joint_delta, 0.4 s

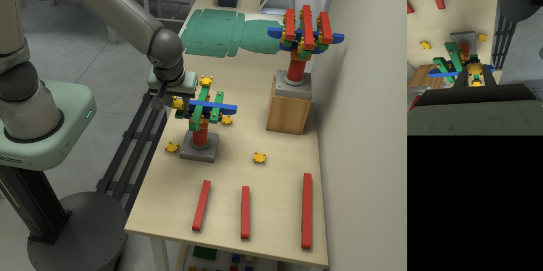R joints 22 15 22 118 21 51 -106, 461 62 975, -1 38 -93, -100 -2 0, 33. Torso joints 485. Base. Camera 658 -592 1524, -14 70 -70, 98 20 1

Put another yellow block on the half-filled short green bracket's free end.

R500514500504501487494467 B500500500
